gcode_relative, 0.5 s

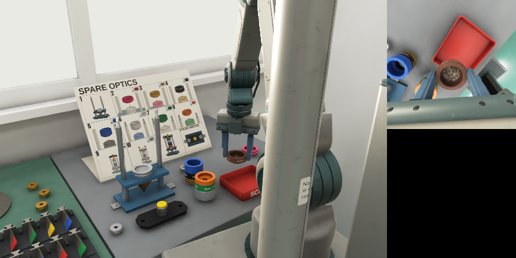R 386 -93 113, 0 1 -100, -70 -71 -1, 55. Camera -319 378 541, 83 -40 -39, -44 -90 -1

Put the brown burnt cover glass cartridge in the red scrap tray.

G91 G1 X-2.2 Y-30.4 Z-32.9 A0.0 B0.0 C0.0 S44.5
